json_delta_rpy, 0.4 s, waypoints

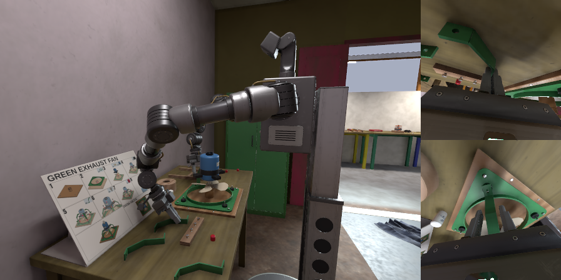R 496 -76 95, -20 16 -97, -64 -77 0, 36. L 440 273 18, -55 -18 -82, 31 -95 0, 3. Base. Camera 51 950 459, 34 -93 -14, -94 -34 0

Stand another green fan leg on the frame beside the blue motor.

{"right": {"position": {"x": 6.9, "y": -42.2, "z": 99.4}, "rotation": {"roll": -1.7, "pitch": -2.5, "yaw": 10.2}}, "left": {"position": {"x": 14.7, "y": 0.5, "z": 115.9}, "rotation": {"roll": -4.7, "pitch": -13.1, "yaw": -11.7}, "grip": 0.00}, "base": {"forward": -0.1, "left": 0.0, "turn_left": 0.0}}
